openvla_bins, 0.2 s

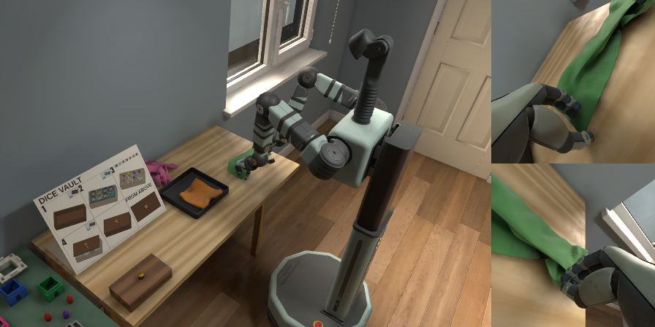R 102 -48 1964, -11 77 63, -53 -58 62, 0, tips 13 37 102, 19 45 104, 5 43 103, -8 36 47. L -13 53 1839, -12 75 65, 63 56 -53, 30, tips 12 -18 105, 20 -64 106, 5 -59 105, -8 -34 56. Base. Camera 1194, 8 -78 -62

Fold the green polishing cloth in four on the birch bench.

128 125 126 128 124 125 0 128 128 128 128 128 128 128 128 128 128 128 128 129 130 127 128 127 129 85 128 128 128 128 129 128 128 128 128 128 128 128 128 128 128
